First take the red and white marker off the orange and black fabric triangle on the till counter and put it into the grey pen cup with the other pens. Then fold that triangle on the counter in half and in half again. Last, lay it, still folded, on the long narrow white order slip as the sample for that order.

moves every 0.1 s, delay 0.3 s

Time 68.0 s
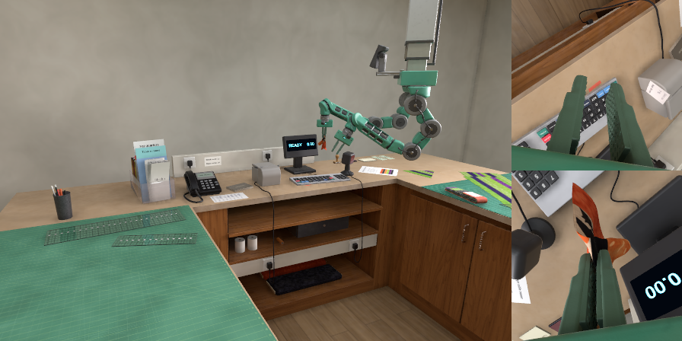C515 R622605862500600500400500507003e708574857 L619612767447584487417453531022e728601742

B550542529
R499499499 B552544530
B553544530
B552544529
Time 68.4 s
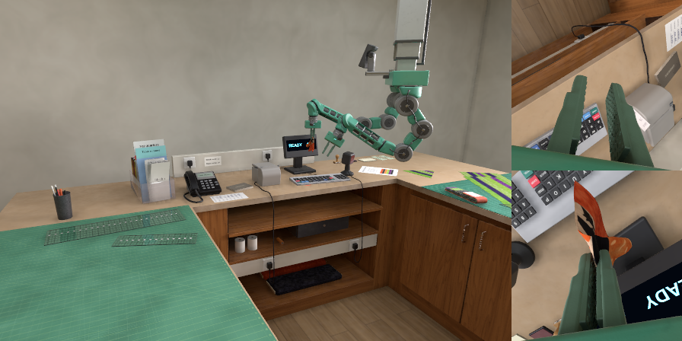C515 R595605844500600500400500500003e680574845 L599612749449584483415453525022e709601732

B550542528
B547539527
B544536525
B538531522
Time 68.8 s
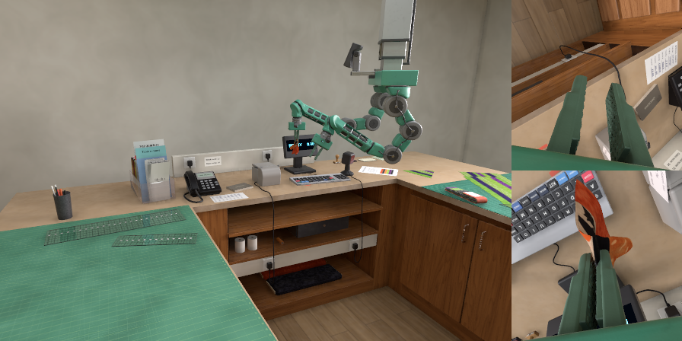C515 R564605820500600500400500491003e649574828 L576612725450584479414453518022e688601718

B532526518
B524520514
B517514510
B509507505
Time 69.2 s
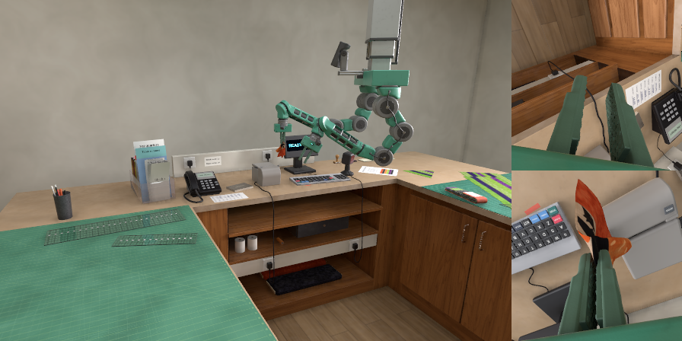C515 R541605798500600500401500484003e627574814 L560612705452584475412453511022e673601707

B505502502
B509501503
B519501506
B530503510
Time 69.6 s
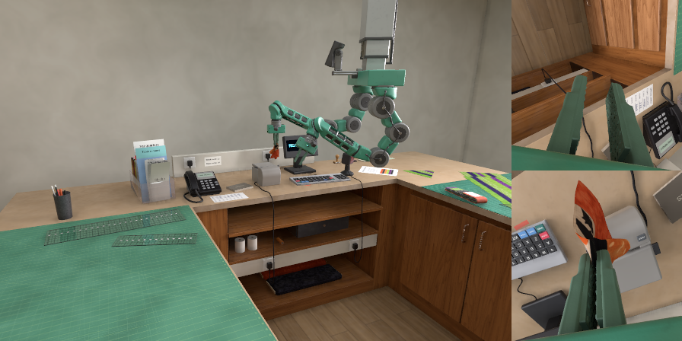C515 R533605790500600500402500481003e620574809 L555612698452584474412453509022e669601704

B539504513
B548505515
B555505517
B561506519
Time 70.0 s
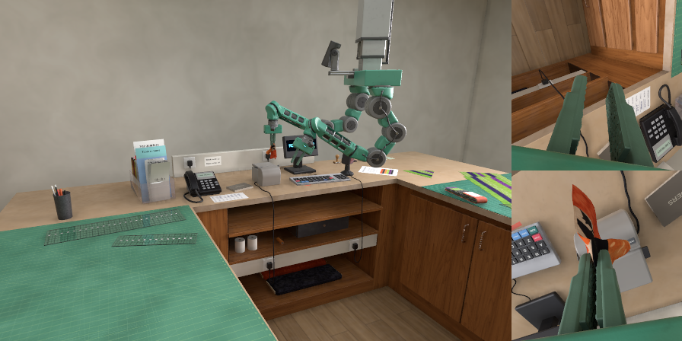C515 R524605788500600500402500479003e608574808 L547612696453584473412453507022e659601704

B564506521
B567507522
B569507523
B569507523
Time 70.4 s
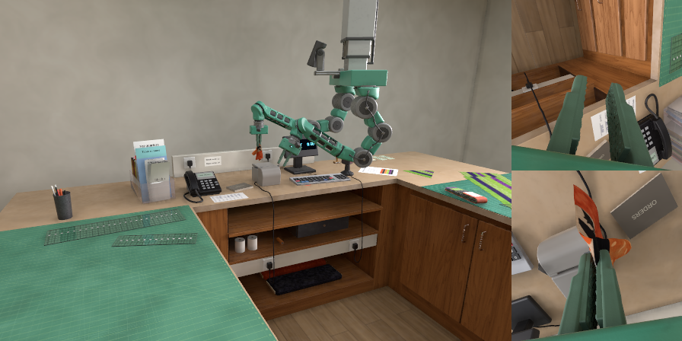C515 R499605780500600500403500474003e580574804 L527612689454584471412453503022e637601703

R500500500 B567506522
B563506520
B559506519
B553505517
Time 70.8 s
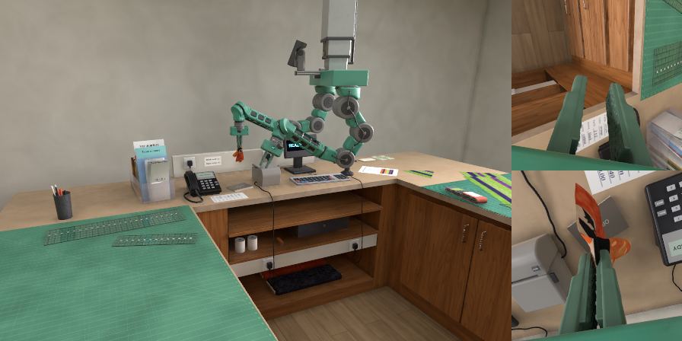C515 R468605767500600500405500468003e548574797 L502612678456584468412453497022e612601700

B546504515
B537503512
B527502509
B517502506
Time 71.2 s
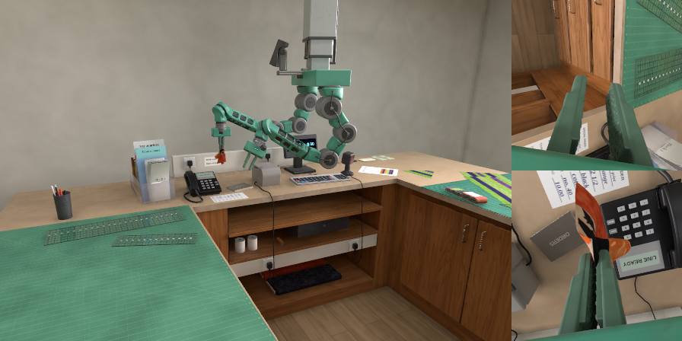C515 R444605755500600500407500463003e523574790 L483612669458584465412453492022e591601696

B508501503
hold
hold
hold
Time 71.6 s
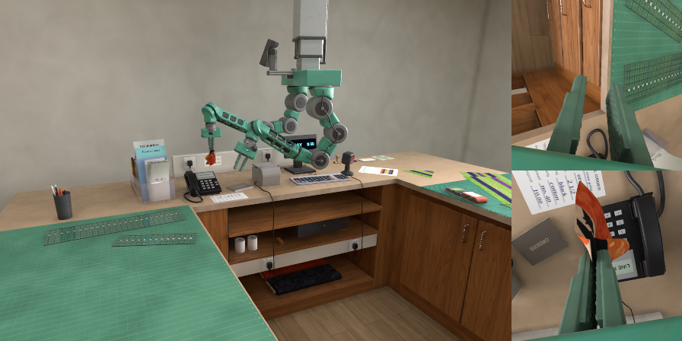C515 R433605750500600500408500460003e514574787 L474612664459584464412453490022e584601695

hold
hold
hold
hold
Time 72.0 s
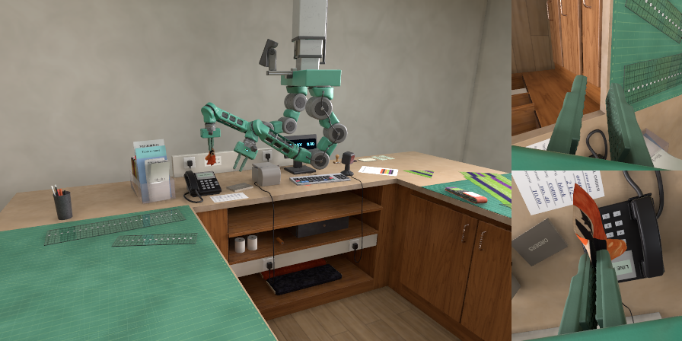C515 R433605750500600500408500460003e514574787 L475612664459584464412453490022e585601695

hold
hold
hold
hold
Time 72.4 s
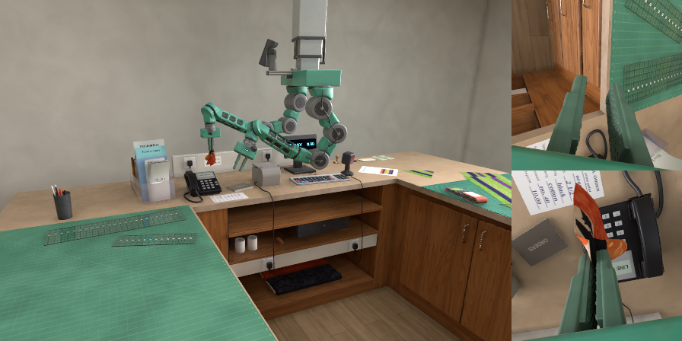C515 R433605750500600500408500460003e514574787 L475612664459584464412453490022e584601695

hold
hold
R503519493e504507499
R505537487e507516497 Le500500500
R508549483
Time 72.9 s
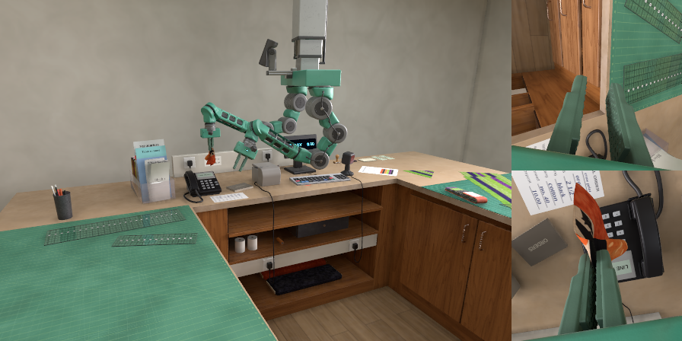C515 R433605750500600500408500460003e514574787 L475612664459584464412453490022e584601695

R506546482
R505546483
R506546483
R506546484
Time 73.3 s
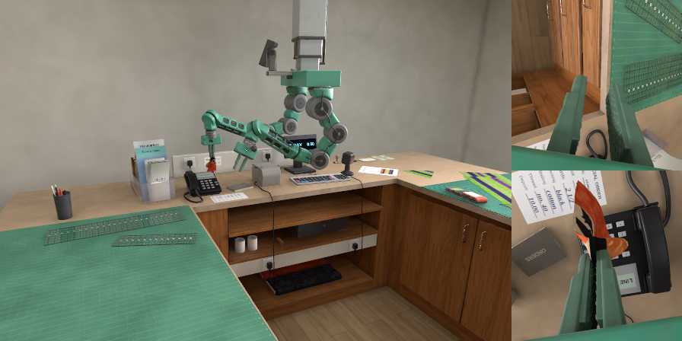C515 R435619745501600500408501460003e517581786 L475612664459584464412453490022e584601695

R506546484500501501500
R507542486499501503500
R508536489497500505500
R508526494495500510500
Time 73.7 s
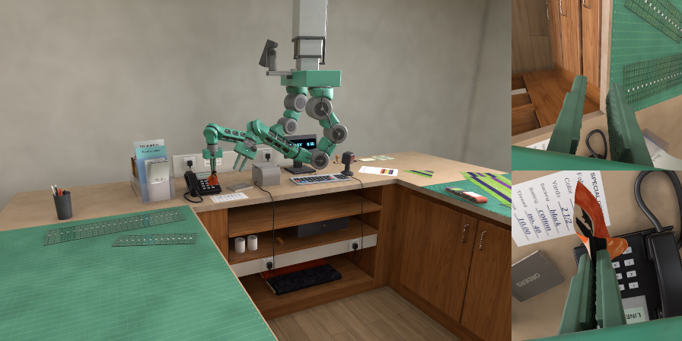C515 R438639738501600500408501460003e519587784 L475612664459584464412453490022e584601695

R506515498494500515500
R505508501493500517500
R506506503492500517500
R508506504492500517500
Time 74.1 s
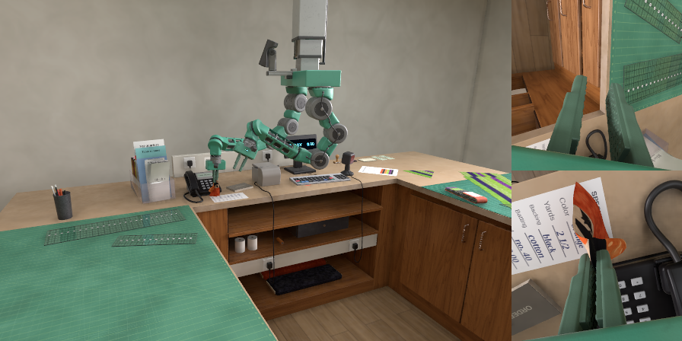C515 R441652734490599496408489461003e529597788 L474612664459584464412453490022e584601695

R512509505493500518500
R515513506493500518500
R516515507493500517500
R518518508493500515500
